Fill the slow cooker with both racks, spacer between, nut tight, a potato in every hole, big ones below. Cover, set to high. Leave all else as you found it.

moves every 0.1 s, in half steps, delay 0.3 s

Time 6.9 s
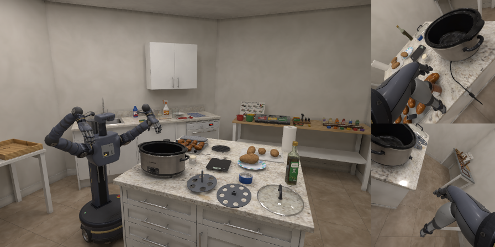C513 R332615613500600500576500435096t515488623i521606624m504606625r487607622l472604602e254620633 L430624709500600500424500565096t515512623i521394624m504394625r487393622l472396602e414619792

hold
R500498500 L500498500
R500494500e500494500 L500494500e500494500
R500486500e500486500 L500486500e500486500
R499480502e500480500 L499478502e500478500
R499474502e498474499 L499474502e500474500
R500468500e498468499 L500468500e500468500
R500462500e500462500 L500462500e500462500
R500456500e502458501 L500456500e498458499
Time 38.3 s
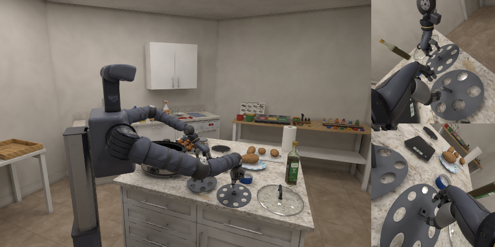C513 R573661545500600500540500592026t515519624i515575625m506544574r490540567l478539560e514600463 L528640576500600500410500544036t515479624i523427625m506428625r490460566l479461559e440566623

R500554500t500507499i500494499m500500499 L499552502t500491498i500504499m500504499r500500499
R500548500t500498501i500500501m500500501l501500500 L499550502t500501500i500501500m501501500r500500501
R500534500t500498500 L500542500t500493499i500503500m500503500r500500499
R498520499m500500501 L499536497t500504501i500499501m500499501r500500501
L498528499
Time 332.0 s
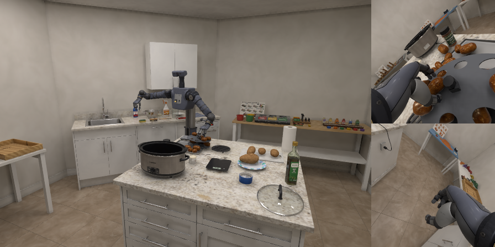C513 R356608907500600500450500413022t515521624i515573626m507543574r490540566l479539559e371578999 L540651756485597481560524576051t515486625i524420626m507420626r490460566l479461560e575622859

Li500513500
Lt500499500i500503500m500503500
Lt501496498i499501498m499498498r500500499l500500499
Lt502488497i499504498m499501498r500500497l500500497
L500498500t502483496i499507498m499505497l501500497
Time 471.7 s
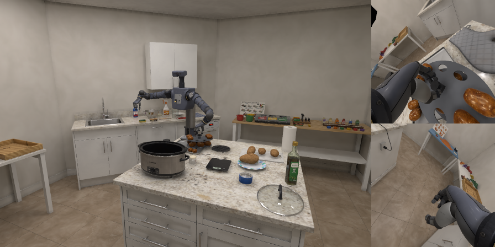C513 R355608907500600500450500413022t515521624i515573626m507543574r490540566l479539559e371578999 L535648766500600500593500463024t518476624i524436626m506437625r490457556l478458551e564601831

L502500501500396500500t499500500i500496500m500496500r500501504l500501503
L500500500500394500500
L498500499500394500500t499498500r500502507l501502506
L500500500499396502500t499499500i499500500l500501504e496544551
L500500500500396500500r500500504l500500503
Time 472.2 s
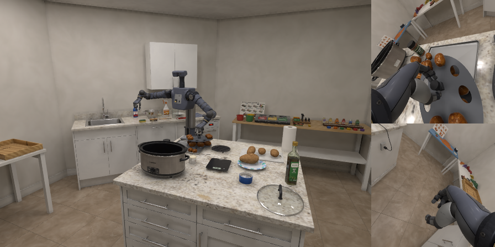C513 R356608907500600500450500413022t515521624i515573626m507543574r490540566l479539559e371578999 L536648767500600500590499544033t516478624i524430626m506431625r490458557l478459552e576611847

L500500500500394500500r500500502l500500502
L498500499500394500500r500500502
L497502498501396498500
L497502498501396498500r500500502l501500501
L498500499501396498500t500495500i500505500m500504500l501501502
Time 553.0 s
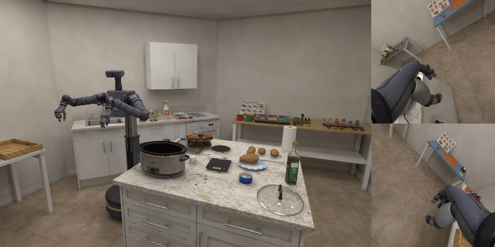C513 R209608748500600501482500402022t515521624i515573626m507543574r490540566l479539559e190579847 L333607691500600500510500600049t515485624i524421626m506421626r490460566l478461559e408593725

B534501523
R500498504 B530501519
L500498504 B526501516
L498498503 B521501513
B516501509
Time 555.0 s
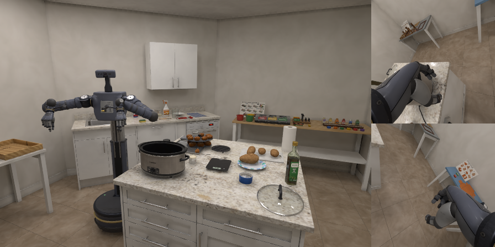C513 R240608662500600500523500403022t515521624i515573626m507543574r490540566l479539559e183579744 L376606658500600500469500595049t515485624i524421626m506421626r490460566l478461559e431593719

L502500504500498500500 B533502577
B534503578
B534503578
B533502576
B532502573
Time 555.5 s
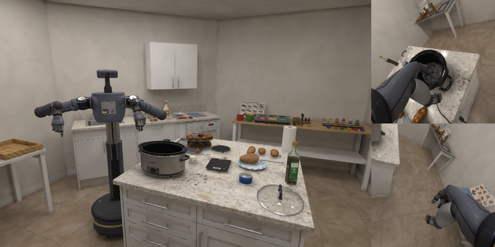C513 R281608627500600500550500413022t515521624i515573626m507543574r490540566l479539559e203579691 L413607663500600500443500582049t515485624i524421626m506421626r490460566l478461559e448593738

B531502572
B529502569
B527502564
B525502558
B522501550
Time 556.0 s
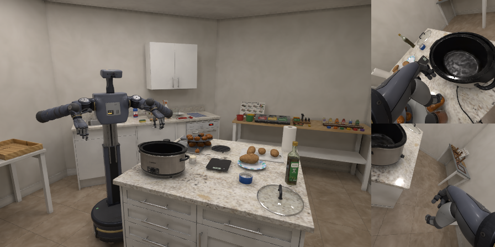C513 R333608606499600500573500432022t515521624i515573626m507543574r490540566l479539559e240579643 L449607679500600500421500561049t515485624i524421626m506421626r490460566l478461559e460593761

L498498499 B519501543
R495498501 B516501537
R495498501 L496498500 B513501530
B509501521
R497500501 B505501513
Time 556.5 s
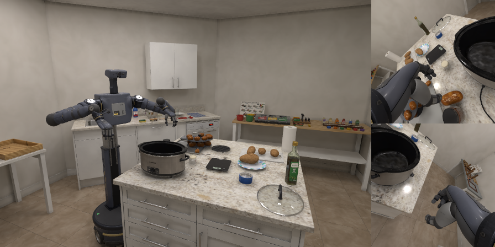C513 R374608601499600500586501449022t515521624i515573626m507543574r490540566l479539559e274579617 L471607697500600500410500543049t515485624i524421626m506421626r490460566l478461559e464593779

R496500500 L496498500500502500500
R493498500
hold
hold
hold
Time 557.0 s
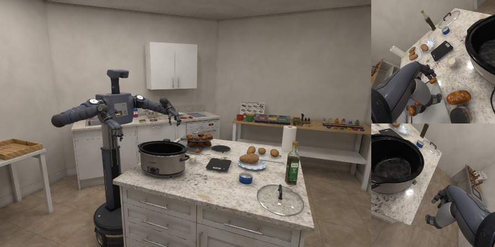C513 R386608601499600500589501455022t515521624i515573626m507543574r490540566l479539559e286579611 L477607703500600500407500537049t515485624i524421626m506421626r490460566l478461559e464593784

hold
hold
hold
L513510505499498497500 B500500500
L533524510
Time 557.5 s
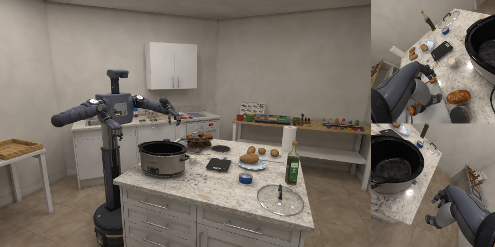C513 R386608601500600500589500455022t515521624i515573626m507543574r490540566l479539559e286579611 L476607703500600500407500537049t515485624i524421626m506421626r490460566l478461559e464593785

L555540516499498495500
L570550522498496492500
L578558524496494491500
L581558524496494491500
L581558524496494491500
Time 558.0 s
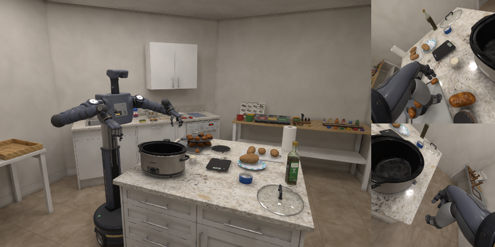C513 R386608601500600500589500455022t515521624i515573626m507543574r490540566l479539559e286579611 L483612705502600499407502536049t515485624i524421626m506421626r490460566l478461559e463594790

L581560524496494491500
L581560524497494489500
L581562524497494489500
L575570522496494491500e493512505
L565576519496496491500
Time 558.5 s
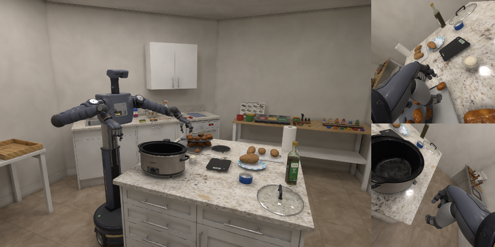C513 R386608601500600500589500455022t515521624i515573626m507543574r490540566l479539559e286579611 L505628711510599497405510531049t515485624i524421626m506421626r490460566l478461559e459597799

L552580514498496492500
L536582509497496494500
L522568506
L511548502499498497500
L503524499
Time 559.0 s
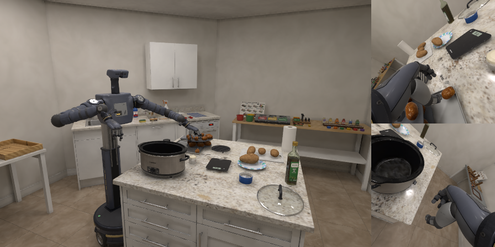C513 R386608601500600500589500455022t515521624i515573626m507543574r490540566l479539559e286579611 L524647717518598496405518526049t515485624i524421626m506421626r490460566l478461559e457602799

hold
hold
L500498500
L502502501
L502514501499498497500
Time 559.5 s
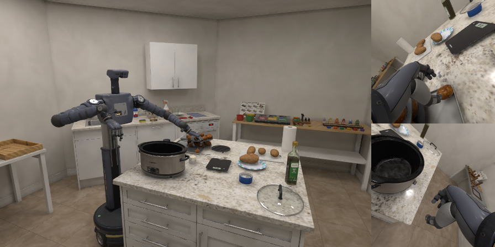C513 R386608601500600500589500455022t515521624i515573626m507543574r490540566l479539559e286579611 L528658718520598495405520525049t515485624i524421626m506421626r490460566l478461559e455606797

L502526501499496497500
L500536500500496500500
L500542500500496500500
L500542500
L501536498
L500530500
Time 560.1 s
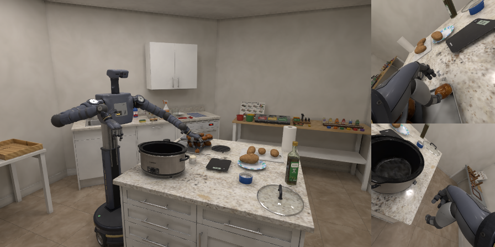C513 R386608601500600500589500455022t515521624i515573626m507543574r490540566l479539559e286579611 L528663718521598495405521523049t515485624i524421626m506421626r490460566l478461559e454609795

L500526500e499504495
L500514500
hold
hold
L499500502t500491500i500509500m500509500
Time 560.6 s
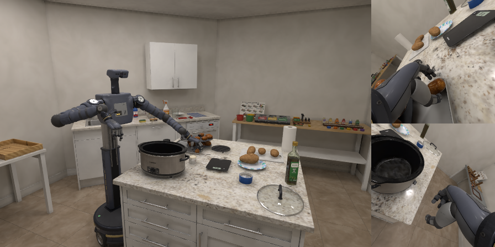C513 R386608601500600500589500455022t515521624i515573626m507543574r490540566l479539559e286579611 L528673718521598495405521521049t515485624i524421626m506421626r490460566l478461559e453612793

Lt500488500i500513500m500512500
Lt500488500i500513500m500513500
Lt500501500i500502499m500501499
Lt500494498i499503498m500502498r500500499
Lt501486497i499506498m500505497r500500497l501500498
Lt502480495i499508498m500507497
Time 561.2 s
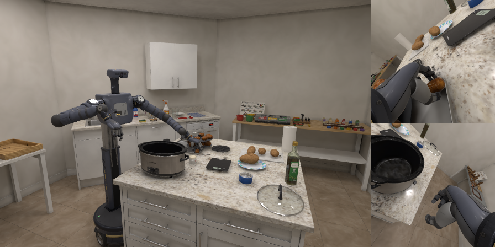C513 R386608601500600500589500455022t515521624i515573626m507543574r490540566l479539559e286579611 L528673718521598495405522521035t515480625i524429626m506429626r490460566l478461559e453612793

Lt502482496r500500497l501500497
L500492500i499510498m500509498r500500497
L500480500l500500498
L500466500r500500497l500500498
L498456499l500499498
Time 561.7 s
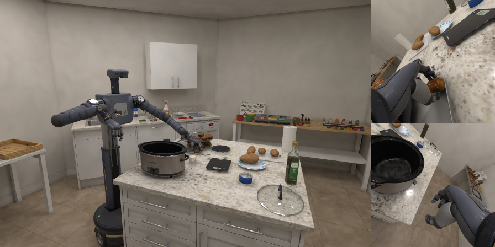C513 R386608601500600500589500455022t515521624i515573626m507543574r490540566l479539559e286579611 L528673718521598495405522521034t515478624i524429625m506429625r490460563l479460557e453612793

L500456500
L500464500m499509497r500499497l500499498
L500478500
hold
Lr500499498l500499498
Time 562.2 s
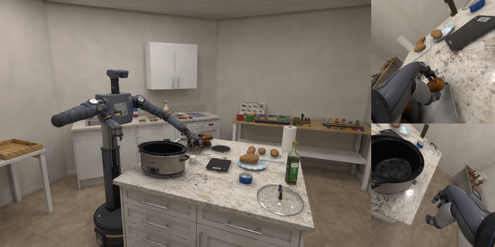C513 R386608601500600500589500455022t515521624i515573626m507543574r490540566l479539559e286579611 L528664718521598495405522521034t515478624i524430626m507429626r490460560l479460554e454609795

hold
hold
L498480503501504503500r500498499
L498456508501508503500
L501430514501512503500
L502414520500516507500
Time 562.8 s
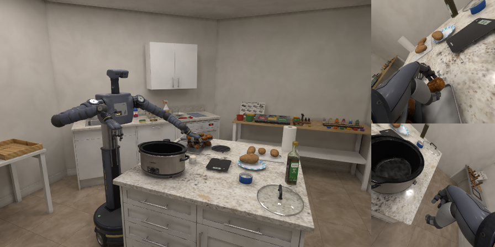C513 R386608601500600500589500455022t515521624i515573626m507543574r490540566l479539559e286579611 L528662718521598495405522521034t515478624i524430626m506429626r490458556l478458551e455608795

L511408532496520514500
L523416548492522521500
L539436569482524531500e501456535
L553458584475524539500e500486512
L551476592477526535500e506500490
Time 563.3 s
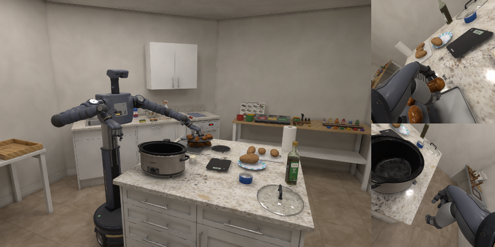C513 R386608601500600500589500455022t515521624i515573626m507543574r490540566l479539559e286579611 L529643723514599493407516533034t515478624i524430626m506429626r490457556l478458551e457597804

L538490589482530531500
L513496589494538518500
L487500587505548503500
L468500588516550488500
L454502584522550478500
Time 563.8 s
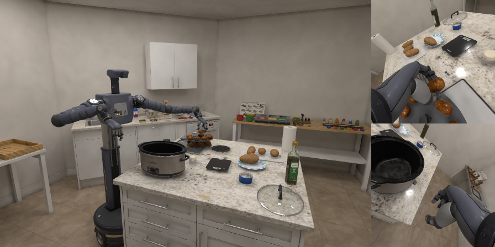C513 R386608601500600500589500455022t515521624i515573626m507543574r490540566l479539559e286579611 L539633744480595476416496554034t515478624i524430626m506429626r490457556l478458551e458592805

L447506580526552476500
L447508576526550476500
L456528565521548480500
L467554553519544488500
L483566534512532495500
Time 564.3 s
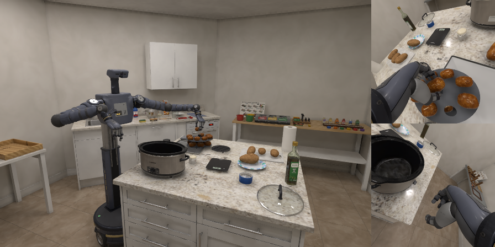C513 R386608601500600500589500455022t515521624i515573626m507543574r490540566l479539559e286579611 L531633768484599500448492585034t515478624i524430626m506429626r490457556l478458551e454587816

L494564518507518500500
L499554506
L500540500t502486497i499508498m500507497
L500520500500500500500t501494499i499504499m500503499
L497506501t500501500i500499500m500499500
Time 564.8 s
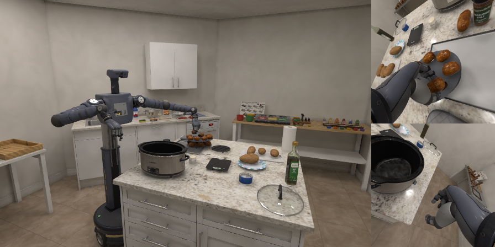C513 R386608601500600500589500455022t515521624i515573626m507543574r490540566l479539559e286579611 L524647781498598517478483596034t515478624i524430626m506429626r490457556l478458551e450585823

Lt499502500i500498500m500498500
Lt500503500i500497500m500497500
Lt500504500i500496500m500496500
Li500495500m500495500r500502504l500501503
L500500500t500502500m500497500
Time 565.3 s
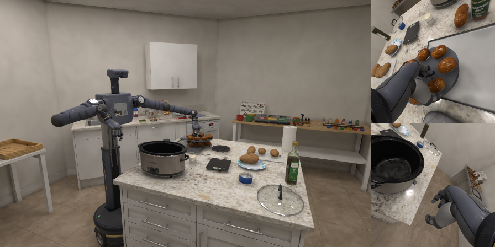C513 R386608601500600500589500455022t515521624i515573626m507543574r490540566l479539559e286579611 L524652781498598518478482596037t515480624i524428626m506428626r490457556l478458551e450588821

L500498500r500502507l501502506
L500484500r500500504l500501504
L500466500r500500504l500500503e502476508
L502444497498492499500l500500502
L503428495498482499500i500501500r500501503l501501503
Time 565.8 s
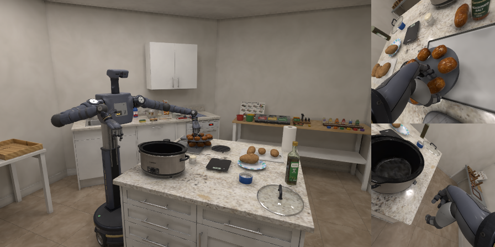C513 R386608601500600500589500455022t515521624i515573626m507543574r490540566l479539559e286579611 L524652781498598518478482596046t515484624i524423626m506423625r490459560l478460554e450588821

L508442491498466496500t500499501l500500502
L513472485496450495500m500501500l501501502
L515492481494444494500t500499500
L516496479494442494500t500499500i500501500
L515496481494440494500
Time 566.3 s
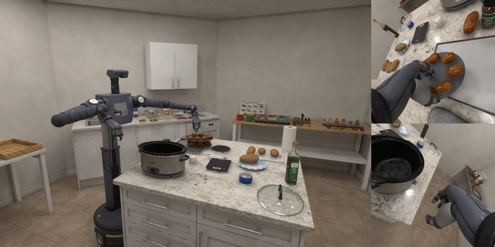C513 R386608601500600500589500455022t515521624i515573626m507543574r490540566l479539559e286579611 L525638780497599516465484592046t515484624i524423626m506423625r490459565l479461559e449579825

L515496481494440494500
L515496481494442494500t500499500m500501500
L515494478494442494500i500501500
L515494481496440495500
L515496481496440495500
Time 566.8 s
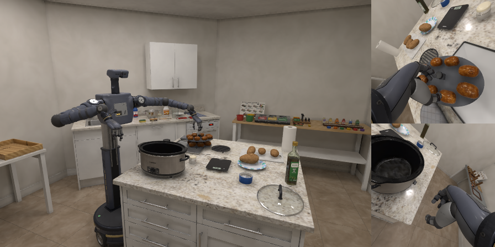C513 R386608601500600500589500455022t515521624i515573626m507543574r490540566l479539559e286579611 L529637775495599509421491560043t515482625i524424626m506424625r490460566l479461560e447575828

L515496481495440493500t500499500m500501500
L513496482495444493500
L511496485496454495500
L509498489498466496500
L505498496500482500500
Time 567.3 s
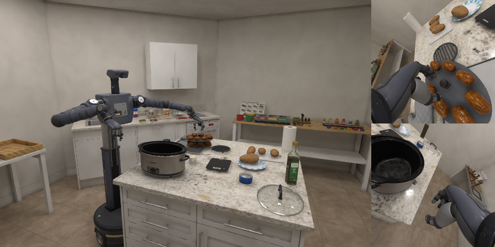C513 R386608601500600500589500455022t515521624i515573626m507543574r490540566l479539559e286579611 L534635769497600502401497510042t515482625i524425626m506425625r490460566l479461560e450582824

L501500498500494500500
hold
hold
L497520501
L497540501
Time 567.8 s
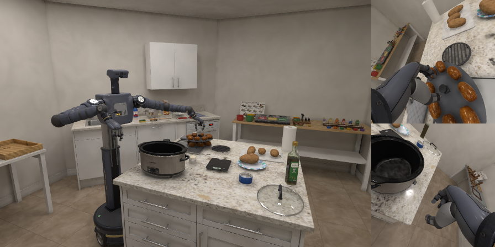C513 R386608601500600500589500455022t515521624i515573626m507543574r490540566l479539559e286579611 L536635767500600500401500483041t516481625i524425626m506426625r490460566l479461560e452588818

L499556502502500501500
L502560501
L500550500
L500538500
L499532502
